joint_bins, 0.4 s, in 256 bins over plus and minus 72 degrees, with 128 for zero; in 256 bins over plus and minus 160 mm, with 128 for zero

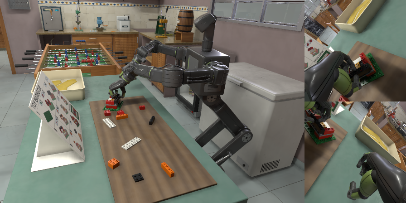R joints 95 52 -90 119 61 -75 65, 488 -175 88, 1 -1 -100, 99 10 0, 27, tips 16 18 106, 17 76 108, 6 43 74, -10 40 66, -21 39 60. L joints 97 27 -100 92 63 -61 61, 575 48 58, 1 0 -100, -97 25 -1, 5, tips 18 -31 107, 19 -57 109, 6 -45 63, -10 -43 56, -22 -42 51. Torso joints 346. Base. Camera 606 1221 581, -19 -89 -42, -98 19 4

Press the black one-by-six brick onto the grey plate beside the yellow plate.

128 128 128 128 128 128 128 72 128 128 128 128 128 128 128 128 128 128 128 128 128 128 128 127 128 128 127 127 129 128 0 128 128 128 128 128 128 128 128 128 128 128 128 128 128 128 128 128 128 128
